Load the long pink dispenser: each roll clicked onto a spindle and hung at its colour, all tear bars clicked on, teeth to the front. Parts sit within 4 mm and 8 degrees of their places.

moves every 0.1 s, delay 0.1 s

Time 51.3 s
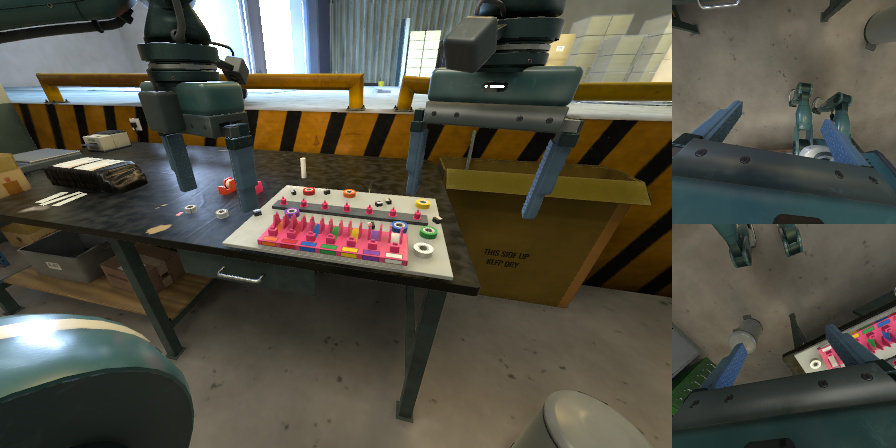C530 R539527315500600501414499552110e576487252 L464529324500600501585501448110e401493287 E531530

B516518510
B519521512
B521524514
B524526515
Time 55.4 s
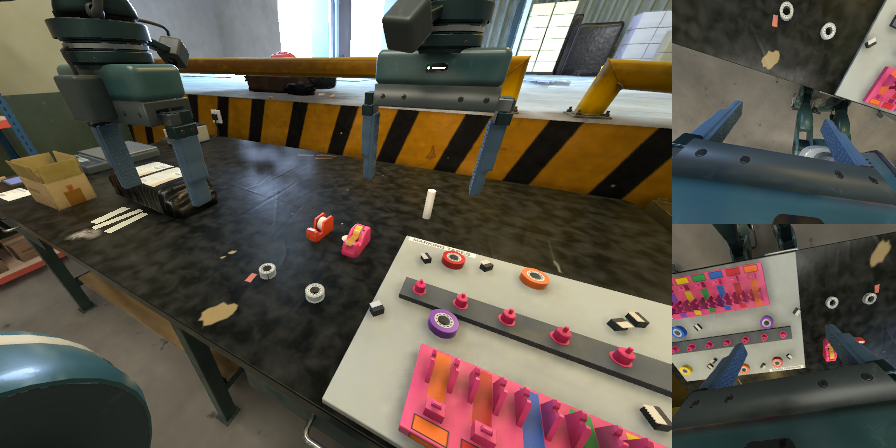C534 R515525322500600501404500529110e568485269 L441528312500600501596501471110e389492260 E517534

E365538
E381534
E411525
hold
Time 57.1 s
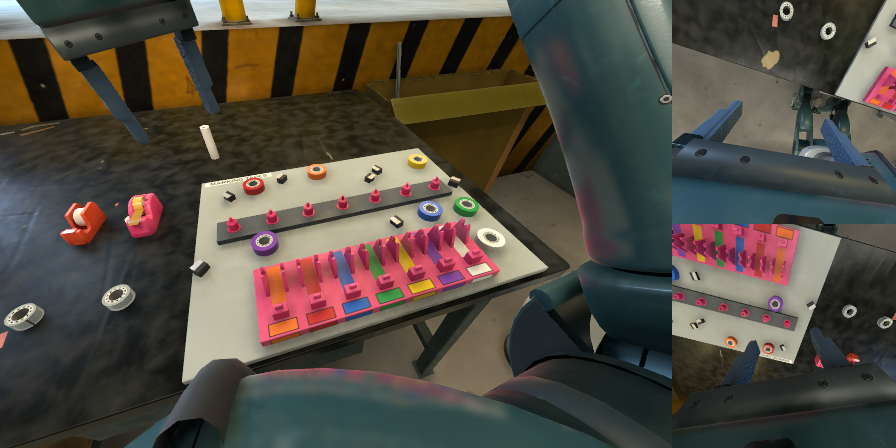C545 R459530326506599515437516424067e530485309 L400523257499600500593501537110e393487184 E478545

R520533546507471491500e513515518
R520534547506472490500e512517518
R520534547505474489500e511518517
R520535547505475489500e509518515
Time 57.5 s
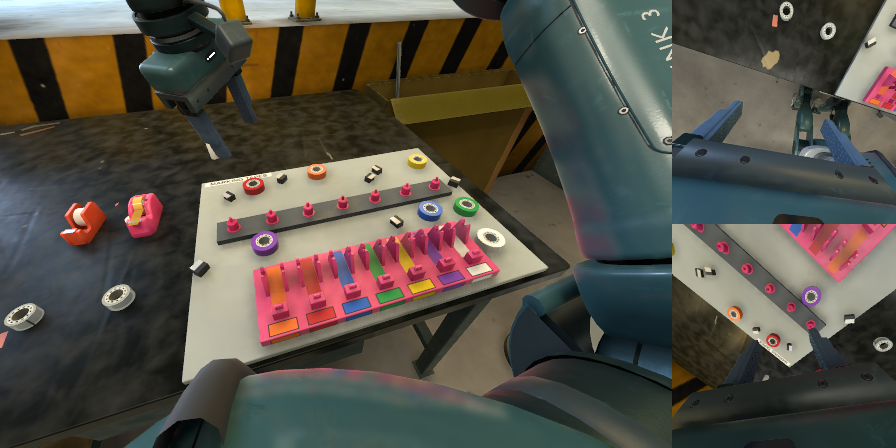C545 R467544345511595528475530408067e535492316 L400523257499600500593501537110e393487184 E478545

R520535547505475488500e509518514
R520534547504475488500e507519513
R520535547504475487500e506520513
R520536547504475486500e504521512
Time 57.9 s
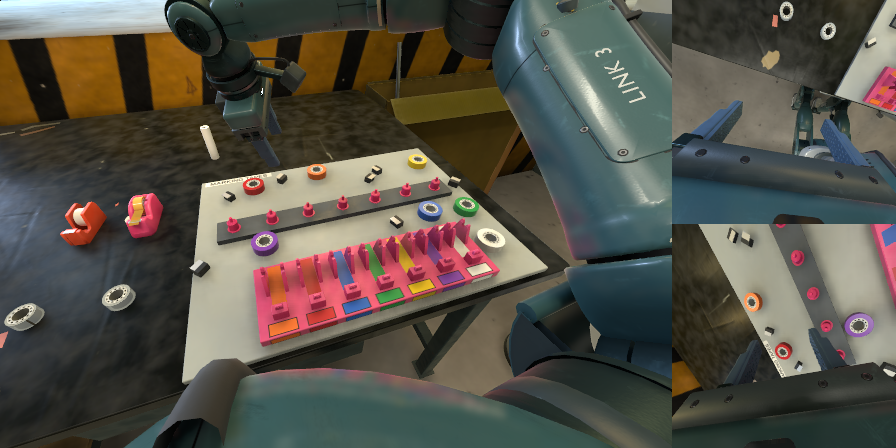C545 R475559366516591539514537408067e538500322 L400523257499600500593501537110e393487184 E478545

R519534545504475485500e501520510
R520534545503475483500e499521509
R519534545503474481500
R517532543503472479500
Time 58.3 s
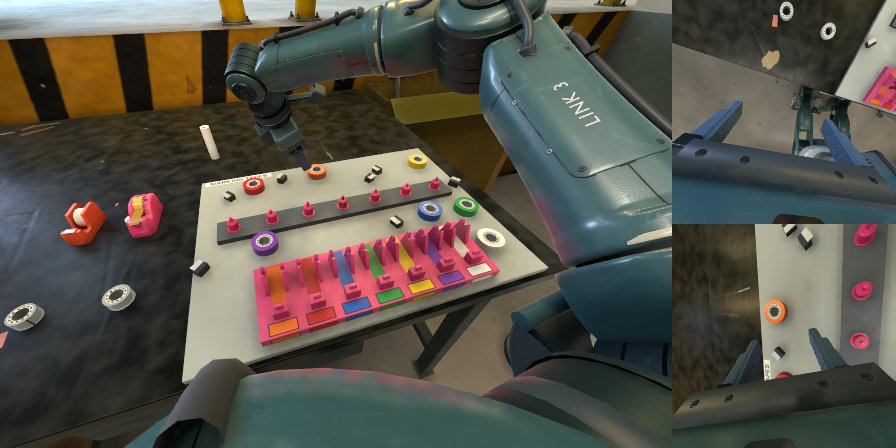C545 R483574385521584550554532422067e537510326 L400524257499600500593501537110e393487184 E478545

R516530538503471477500e498528508
R512523529502472476500e500528507
R509518522502474477500e499521505
R504509512502481482500e498511502
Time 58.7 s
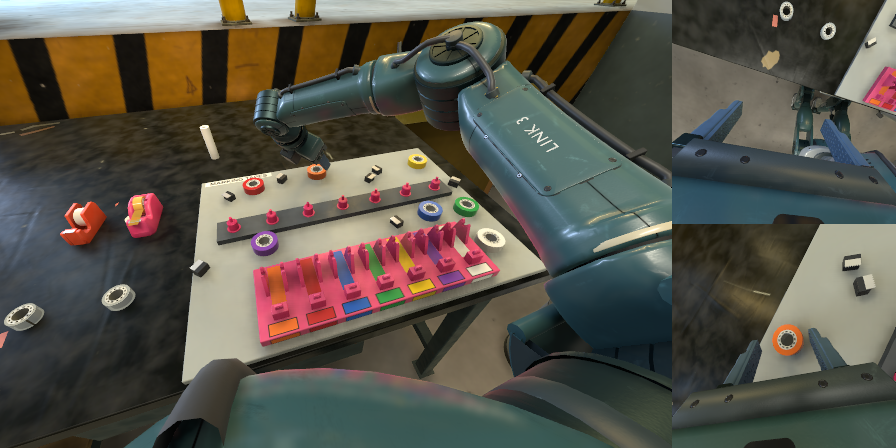C545 R489584398526574562587510452067e537520329 L400523257499600500593501537110e393487184 E478545

R501504505501488488500e499507501
R499501500500495494500e501504500
hold
hold
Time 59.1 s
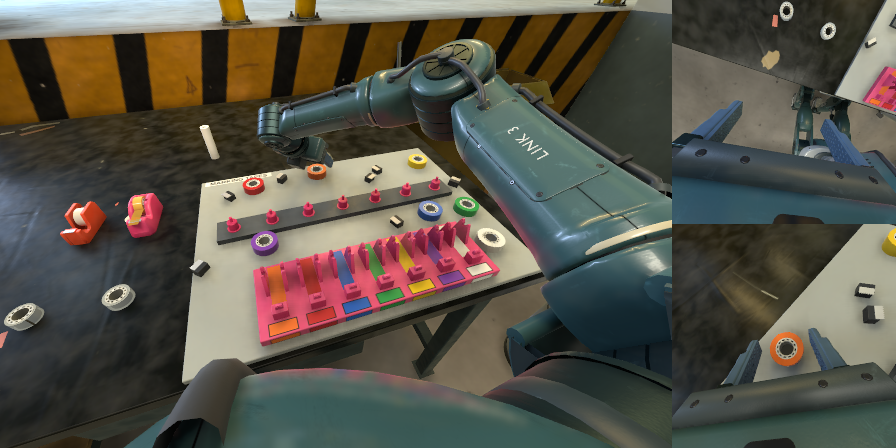C545 R489585399527571565592500462067e536522329 L400523257499600500593501537110e393487184 E478545

R500500500
R500501500
R500505501500500501500
R499510501501500502500
R499514500
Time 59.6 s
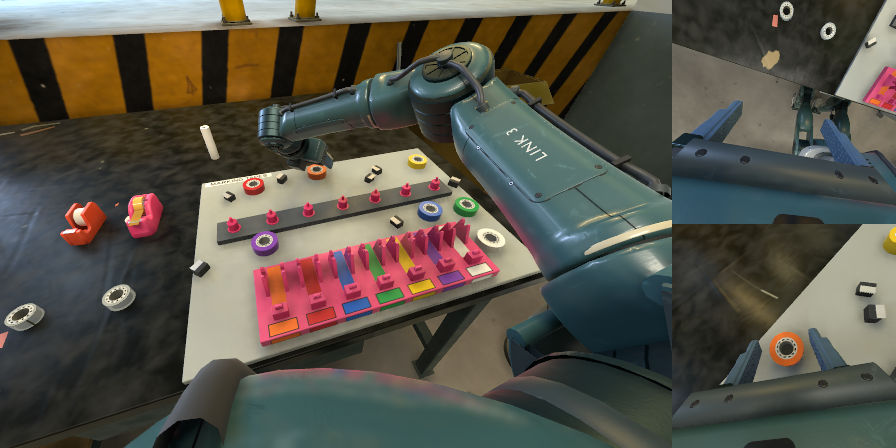C545 R489587399526571566592501462067e536523329 L400524257499600500593501537110e393487184 E478545

R500515499500500500493
R500512500
R500508501
hold
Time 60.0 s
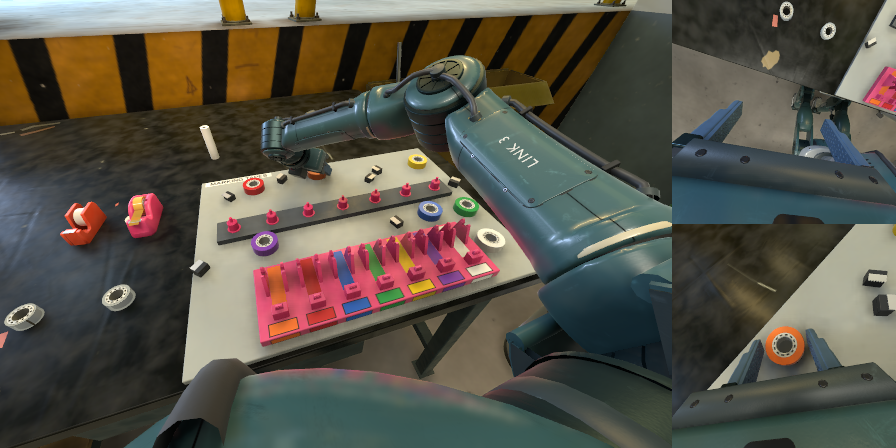C545 R489592399526571566592501462060e536526330 L400524257499600500593501537110e393487184 E478545

R500501500
hold
R500500500500500500460
R500500500500500500460
R500500500500500500460
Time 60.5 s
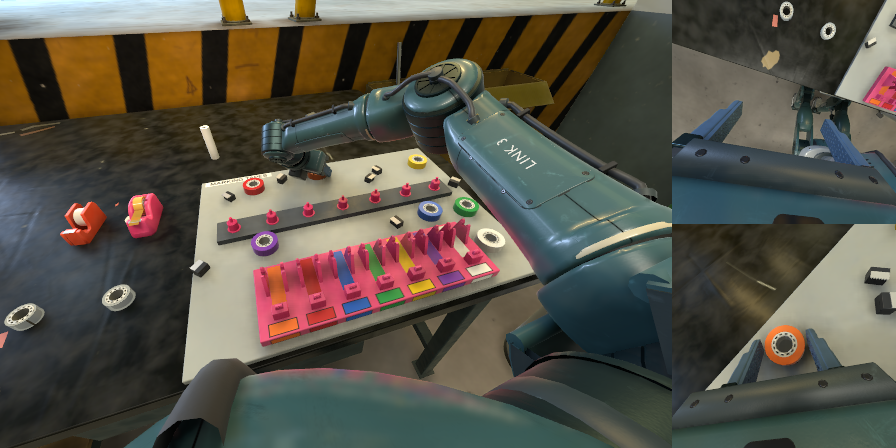C545 R489592399526571566592501462052e536526330 L400524257499600500593501537110e393487184 E478545

R500500500500500500490
R500500500500500500490
R500500500500500500490
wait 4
R498496496499497500500
R495490490499494501500
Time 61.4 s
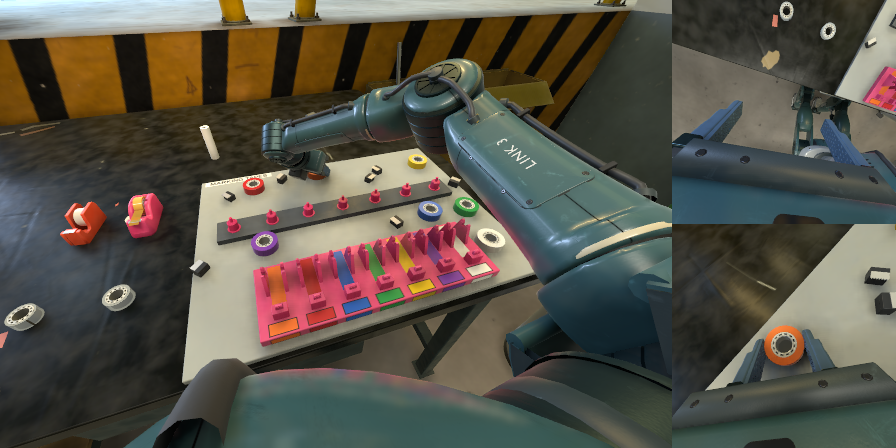C545 R488591398524571566593501464051e536526330 L400524257499600500593501537110e393487184 E478545

R489484476498488501500
R482482461497483501500e518472498
R476482450497482500500
R474482444498482500500
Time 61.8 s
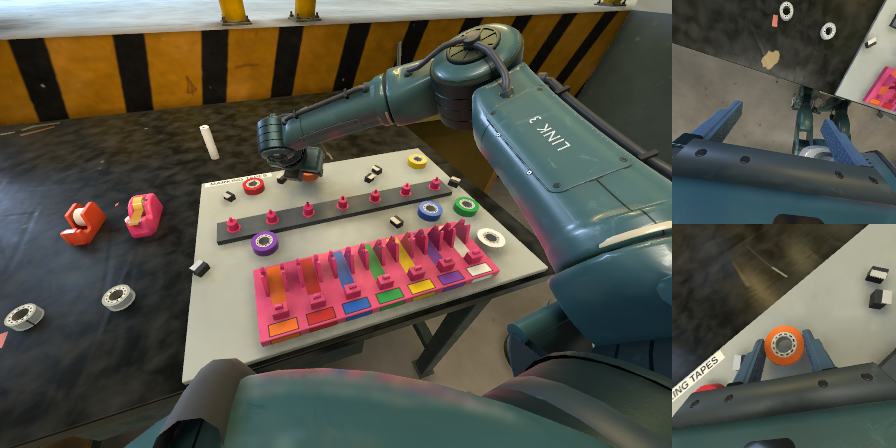C545 R482585384511573567599501483051e543516329 L400523257499600500593501537110e393487184 E478545

R472484440499481500500
R473485440500481501500
R474490444501480501500
R477495453503480500500
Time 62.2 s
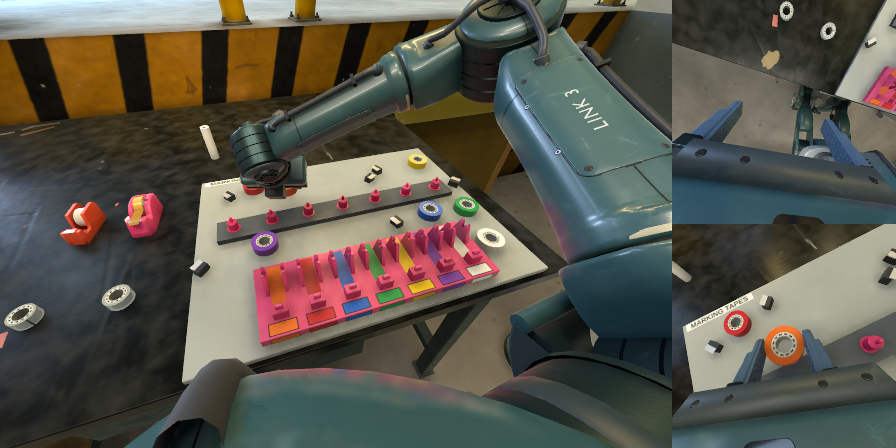C545 R471579360491573568599502511051e544509327 L400523257499600500593501537110e393487184 E478545

R484501468503483500500
R492504485502488501500e502497499
R498504495501493501500
hold
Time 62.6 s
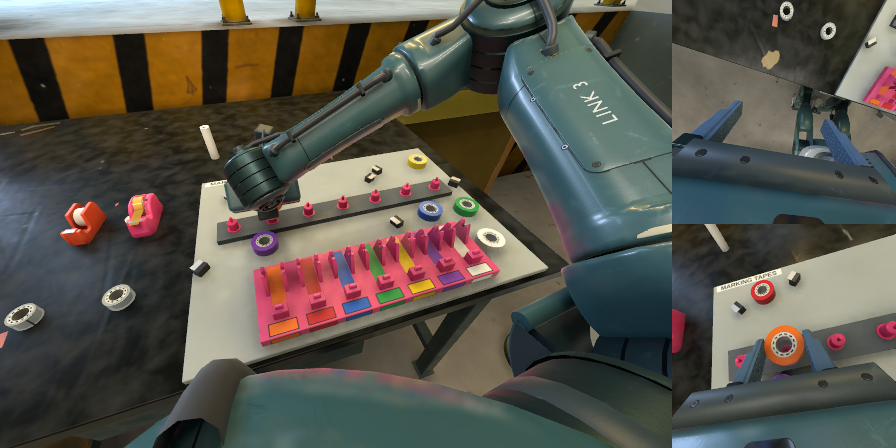C545 R467580351478570568595501530051e545507326 L400523257499600500593501537110e393487184 E478545

hold
hold
R500505501500500499500
R500510500
R500512500
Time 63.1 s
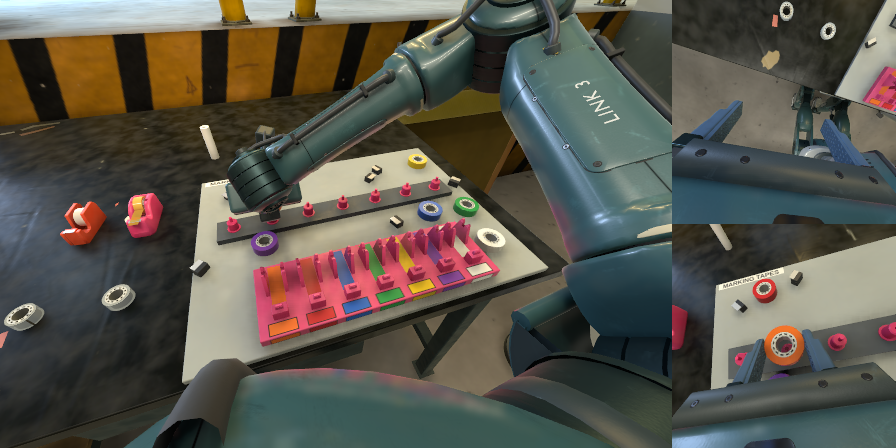C545 R467581351478570568595501530051e544508327 L400523257499600500593501537110e393487184 E478545

R500511500
R500512500
R500513499
R500514500
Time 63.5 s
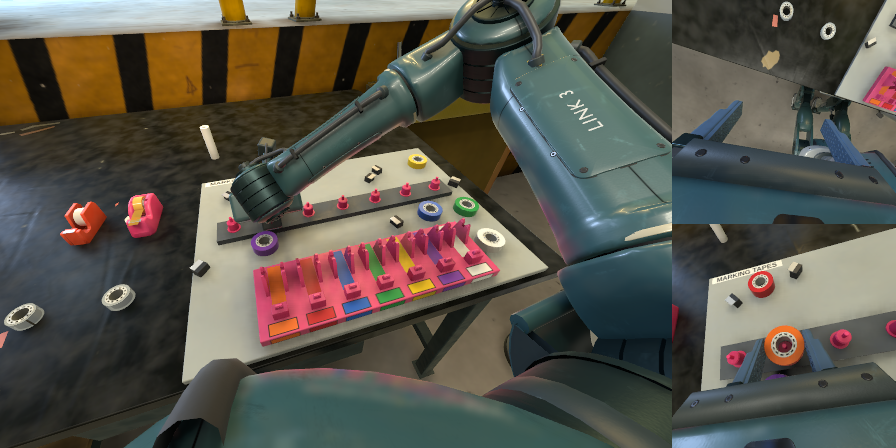C545 R467586351478570568595501530051e543511328 L400523257499600500593501537110e393487184 E478545

R500516500
R500516500
R501519499
R501519499497500499500
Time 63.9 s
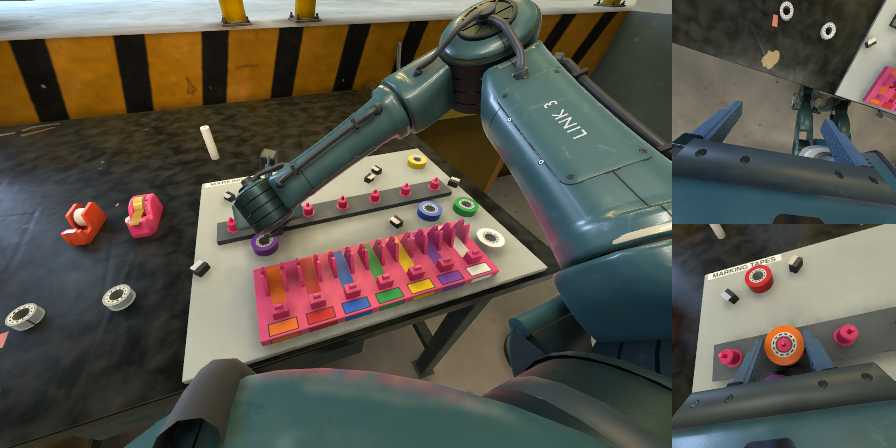C545 R466589351477568569595501530051e541514329 L400523257499600501593501537110e393487185 E478545

hold
hold
R501517499
R501516499
R501511499
